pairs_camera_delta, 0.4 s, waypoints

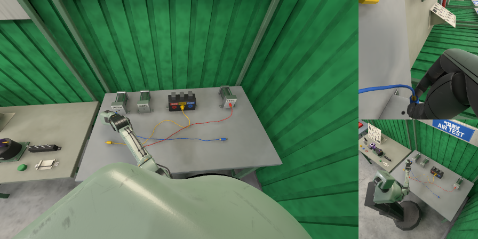R -431 -26 884, -6 -33 94, -100 6 -4, 4, tips 20 39 148, 21 71 150, 8 54 75, -14 52 68. Base. Head 43 54. Camera 790, 0 -58 -81

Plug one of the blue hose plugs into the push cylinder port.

position x=+0 y=+0 z=+5 rotation rx=+0.0 ry=+0.0 rz=-0.1 grip=-4 thumb thumb_x=+1 thumb_y=+7 thumb_z=-2 index index_x=+1 index_y=-6 index_z=-2 middle middle_x=+0 middle_y=-1 middle_z=+0 ring ring_x=+0 ring_y=-1 ring_z=+0 | base forward=+0 left=+0 turn_left=+0.0
